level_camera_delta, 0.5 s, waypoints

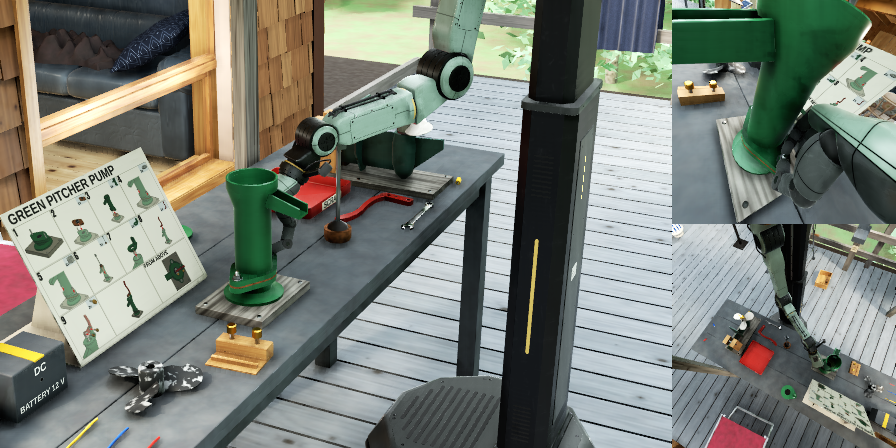R -131 905 2016, 6 97 -24, -96 0 -28, 0, tips 22 40 128, 25 67 130, 8 52 84, -13 49 75. Base. Camera 1761, 0 38 92, 100 -1 0

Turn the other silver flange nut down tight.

R502518501501541499499t501510497i501491496m500501498r500500498 B500500500
